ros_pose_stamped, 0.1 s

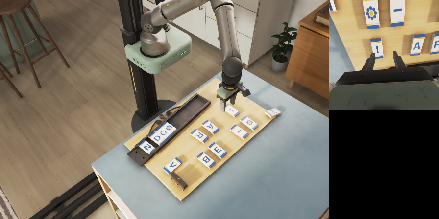R 595 -51 67, 0 0 -100, -1 -100 0, 52. Base. Camera 1140 -812 1091, -53 40 -75, 66 74 -7
pose: {position: {x: 0.5953, y: -0.0512, z: 0.0666}, orientation: {x: 1.000, y: -0.007, z: -0.001, w: 0.000}}
gripper: {position: 0.0518}
base: {forward: 0.0000, left: 0.0000, turn_left: 0.000}

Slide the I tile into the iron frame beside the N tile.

pose: {position: {x: 0.6010, y: -0.0304, z: 0.0566}, orientation: {x: 1.000, y: -0.007, z: -0.001, w: -0.001}}
base: {forward: -0.0001, left: -0.0002, turn_left: 0.000}
